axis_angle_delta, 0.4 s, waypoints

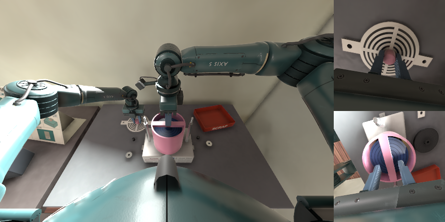R 380 -5 243, 0 -1 -100, 100 0 0, 41. L 544 183 21, 0 0 -100, 0 -100 0, 25. Base. Head 0 46. Camera 109 0 557, 70 0 -72, 0 -100 0

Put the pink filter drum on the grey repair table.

right position: 0.0 -0.1 -3.0; rotation: -0.03 0.70 -0.72 0.6
left position: -0.1 0.0 0.0; rotation: -0.23 0.94 -0.23 0.1; gripper: 4.6
base: 0.0 0.0 0.0
